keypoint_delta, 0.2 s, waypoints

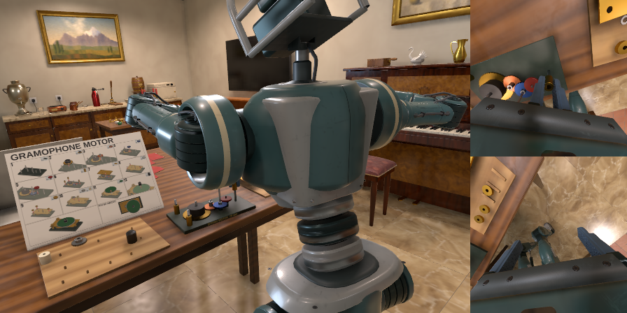R 358 298 1025, 0 100 -1, 100 0 -5, 110. L -28 389 990, 0 100 0, 100 0 4, 16. Base. Camera 1272, -2 28 96, 100 6 0

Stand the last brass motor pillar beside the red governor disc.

L500512500496500500505500500 B500500500
